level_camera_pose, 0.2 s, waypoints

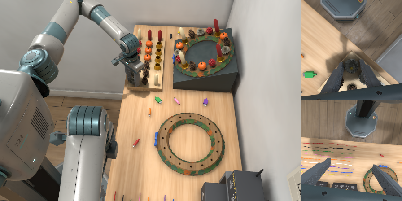R -129 714 261, 0 100 0, 14 0 99, 128. L -98 1045 854, 0 100 0, -70 0 71, 49. Base. Camera 1091, 0 82 57, 100 1 0
R468678315500600500514500599128 L475761464500600500430500571049 B500500500

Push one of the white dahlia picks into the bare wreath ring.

L476761463500600500430500571043
